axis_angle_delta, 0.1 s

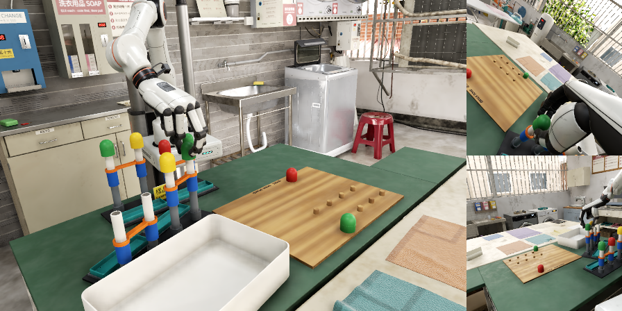R 621 -147 1040, 7 6 -100, 91 41 9, 30, tips 22 42 176, 33 92 177, 9 94 177, -14 61 80, -31 59 72. Base. Camera 1417 -451 1317, -82 46 -34, 50 86 -6

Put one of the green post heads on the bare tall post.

position: 0.0 0.0 0.0; rotation: -0.14 0.97 0.18 0.3; gripper: 3.2; thumb: 0.0 -0.1 0.0; index: 0.0 0.2 0.0; middle: 0.0 0.2 0.0; ring: -0.1 0.0 0.0; little: 0.1 0.0 0.0
base: 0.0 0.0 0.0
